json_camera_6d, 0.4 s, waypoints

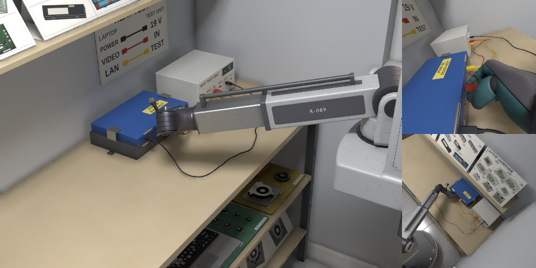R -138 -26 2020, -54 28 79, 74 -28 61, 0, tips 7 40 118, 15 68 123, 7 33 70, -8 29 64, -17 31 56. Base. Camera 1074, -2 -86 -51
{"arm": {"position": [-0.138, -0.026, 2.020], "rotation": [-0.394, -0.917, 0.053, 0.740, -0.283, 0.610], "gripper": 0.000, "thumb": [0.007, 0.040, 0.118], "index": [0.015, 0.068, 0.123], "middle": [0.007, 0.033, 0.070], "ring": [-0.008, 0.029, 0.064], "little": [-0.017, 0.031, 0.056]}, "base": [0.000, 0.000, 0.000]}

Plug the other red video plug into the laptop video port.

{"arm": {"position": [-0.144, -0.026, 2.025], "rotation": [-0.395, -0.918, 0.046, 0.734, -0.286, 0.616], "gripper": 0.000, "thumb": [0.027, 0.068, 0.102], "index": [0.023, 0.026, 0.105], "middle": [0.007, 0.033, 0.069], "ring": [-0.008, 0.029, 0.063], "little": [-0.017, 0.031, 0.057]}, "base": [0.000, 0.000, 0.000]}
